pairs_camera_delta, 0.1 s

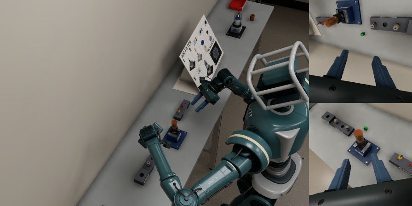R 203 16 1803, -64 68 37, -36 -68 64, 41. L -11 151 1647, 6 13 99, -67 74 -6, 48. Base. Camera 1549, -5 -68 -74

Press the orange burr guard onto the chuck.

done
